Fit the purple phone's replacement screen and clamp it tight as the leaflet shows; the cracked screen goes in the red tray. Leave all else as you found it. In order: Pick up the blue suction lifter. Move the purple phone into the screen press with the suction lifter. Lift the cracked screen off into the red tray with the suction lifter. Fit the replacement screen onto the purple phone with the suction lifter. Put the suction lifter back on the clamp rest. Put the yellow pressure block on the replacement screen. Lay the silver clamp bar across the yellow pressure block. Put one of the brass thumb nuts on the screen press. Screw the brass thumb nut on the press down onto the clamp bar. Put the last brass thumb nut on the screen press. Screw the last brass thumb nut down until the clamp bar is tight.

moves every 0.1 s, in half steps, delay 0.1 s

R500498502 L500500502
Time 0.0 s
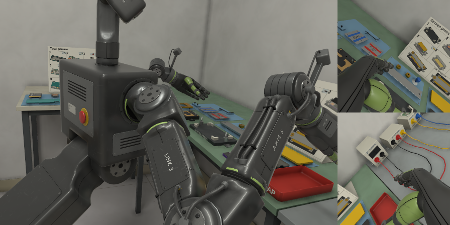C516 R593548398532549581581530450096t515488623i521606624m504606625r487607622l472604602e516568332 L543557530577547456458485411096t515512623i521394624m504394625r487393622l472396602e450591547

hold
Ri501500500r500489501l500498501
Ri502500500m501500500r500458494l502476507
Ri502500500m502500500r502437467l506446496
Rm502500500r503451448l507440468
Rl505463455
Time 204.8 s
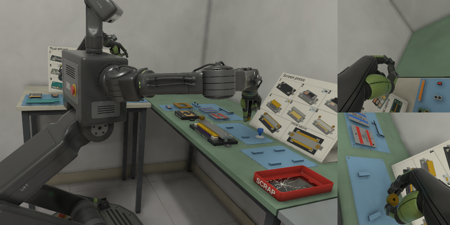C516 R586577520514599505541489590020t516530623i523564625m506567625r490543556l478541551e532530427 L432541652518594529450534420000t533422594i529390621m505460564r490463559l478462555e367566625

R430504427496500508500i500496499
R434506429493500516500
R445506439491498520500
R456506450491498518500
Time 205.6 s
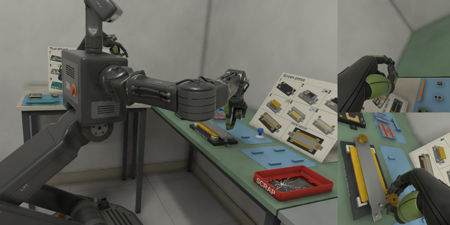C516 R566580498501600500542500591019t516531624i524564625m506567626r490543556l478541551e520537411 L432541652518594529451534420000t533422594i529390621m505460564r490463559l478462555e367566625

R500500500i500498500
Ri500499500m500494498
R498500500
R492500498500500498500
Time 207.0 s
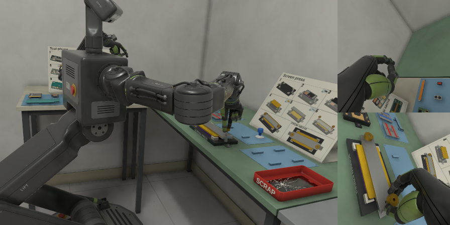C516 R562582497503600500542499591020t516530624i524564625m507567625r490543556l478541551e518538409 L432541652518594529451534420000t533422594i529390621m505460564r490463559l478462555e367566625

hold
R502498500
R502500498
R502502498
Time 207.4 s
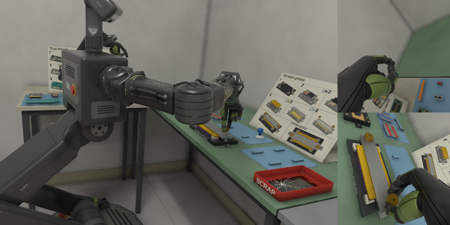C516 R562582497503600500542499591020t516531624i524564625m507567625r490543556l478541551e518538409 L432541652518594529451534420000t533422594i529390621m505460564r490463559l478462555e367566625

R502506498502500498500
R502508500
R502510500500500500500
R500510500
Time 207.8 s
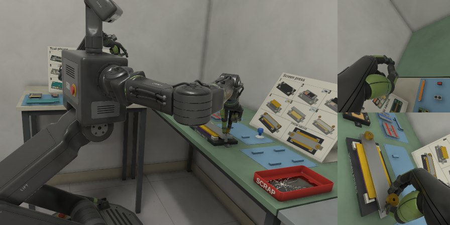C516 R563583497504600500542498591020t516531624i524564625m507567625r490543556l478541551e518539408 L432541652518594529451534420000t533422594i529390621m505460564r490463559l478462555e367566625

R500510500
R500508502
R500506502
hold
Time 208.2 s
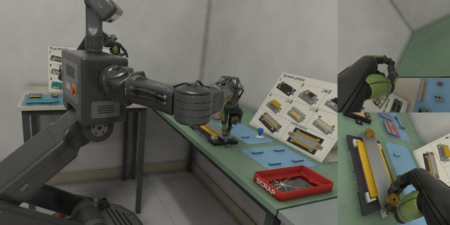C516 R563585497503600500542498591020t516531624i524564625m507567625r490543556l478541551e518539409 L432541652518594529450534420000t533422594i529390621m505460564r490463559l478462555e367566625

R500498500t500510497i499498500m499492497
Rt500511497
Ri500497499
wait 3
R500500504t500514496i499497500m500491497
R502498506500506500500t501521492i499493498m500487495
R502498504502532500500t501523492i499492498m500487495
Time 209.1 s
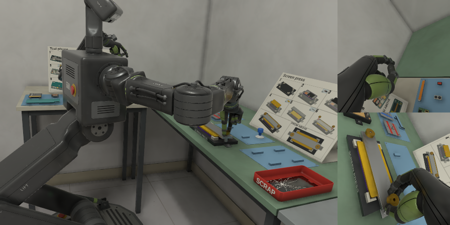C516 R563585497503600500542499591019t516531624i523563625m506566625r490543556l478541551e518539409 L432541652518594529451534420000t533422594i529390621m505460564r490463559l478462555e367566625

R502498504502564500500t501524491
R502498504502582500500t501522492i499495499
R504498502504588498500t501518494i499496499m500489496
R504498502504592498500t501519493m500488495
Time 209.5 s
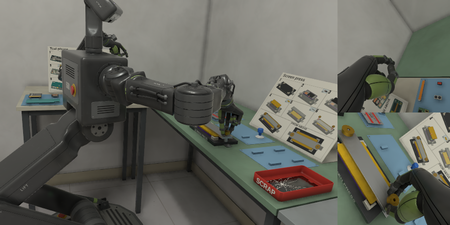C516 R563585498502600500578498562018t515531624i524563625m506566625r490543556l478541551e520538411 L432541652518594529451534420000t533422594i529390621m505460564r490463559l478462555e367566625

R502498500504600500500t501518494e551470556
R502498500504608500500t501517494m500489495
R502498500504610498500t500514496i499497499m500489496
R500498498504612500500t500515495i499496499e559468601
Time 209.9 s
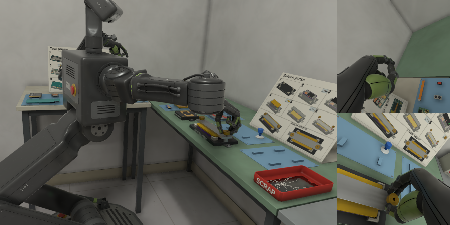C516 R563585498503600500600497493018t516532624i524563625m507567625r490543556l478541551e532532426 L432541652518594529451534420000t533422594i529390621m505460564r490463559l478462555e367566625

R498498498504612500500t500514496m499489496
R498498498502612500500t500509497i499497499m499492497e537460596
R496498496502612502500t500503499i500499499m500497499e520438591
R496496496504606500500t499499500i500500499m501500500e510444578
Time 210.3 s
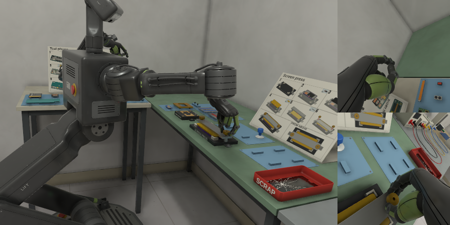C516 R564586498504600500563498423019t517532624i524565625m506568625r490543556l478541551e540523446 L432541652518594529450534420000t533422594i529390621m505460564r490463559l478462555e367566625

R494498496502570500500t499497500i500502500m500503500
R494500496502524502500t498499500i499500500m500501500
R498500496500464502500t499497500i499501500m500502500
R500500496498416502500t499495500i499503500m500502500r500499502l500499501e484494451
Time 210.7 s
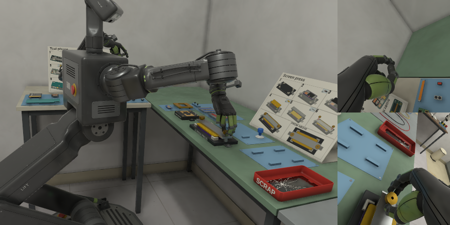C516 R563586498504600500531499405025t516529624i524568626m507570626r490543556l478541551e540520450 L432541652518594529450534420000t533422594i529390621m505460564r490463559l478462555e367566625

R500500498496392502500t499494501m500501500r500498504
R500498500496388500500m499500500r500499503l501498505
R500500500496386500500r500499506l501499504
R500500498496388500500t500499500
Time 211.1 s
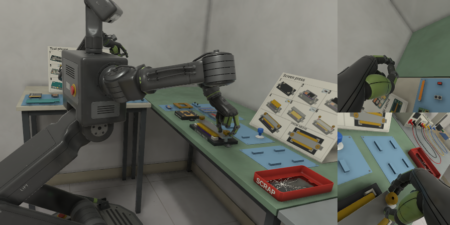C516 R563585498503600500589497454033t515523625i524571626m507571626r490541560l479540554e534523432 L432541652518594529451534420000t533422594i529390621m505460564r490463559l478462555e367566626

R502500498496390500500r500500503l500500502
R502500498496394500500r500500502
R502500500496402500500r500500502l500500502
R500500500498408502500
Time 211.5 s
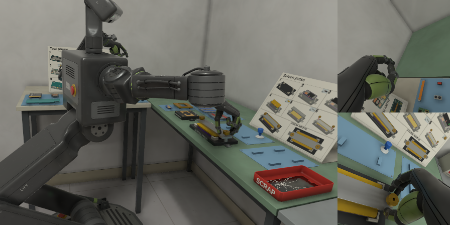C516 R563586498503600499595497532033t515523625i524571626m506571626r490541564l478539557e522534413 L432541652518594529451534420000t533422594i529390621m505460564r490463559l478462555e367566626

R502500500498412502500l500500502
R502500500498416502500r500499501
R502500500498418500500
R502500500498418500500t500503499i500498499m500498499
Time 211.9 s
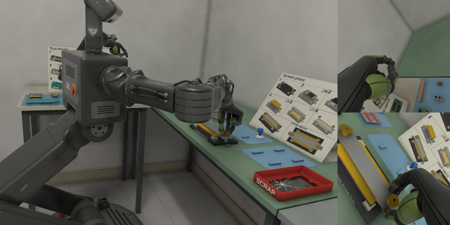C516 R563586498503600499557499582033t515523625i524571626m506571626r490540566l478539559e518538409 L432541652518594529451534420000t533422594i529390621m505460564r490463559l478462555e367566626

R502500500498418500500t500508498i500496499m500496498r500500499l501500499
R500500500498414500500t500502500i500499500m500499500r500501500l501500500
R500500502496406500500t501511498i499495499m500495499r500501499l501500499
R500498502496396500500t502525492i498488497m500489496r500500497l500500498
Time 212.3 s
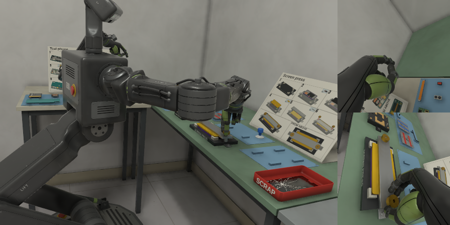C516 R563586497504600500499500600028t516526624i524569625m506569625r490540566l479539559e523535414 L432541652518594529451534420000t533422594i529390621m505460564r490463559l478462555e367566626

R500498504498444502500t503538483i498482494m499482492r500500497
R500498506502530500500t502536483r500500497l500500497
R500496506502584498500t500537482i499487496m499484494r500500497
R500496504504594498500l501501498
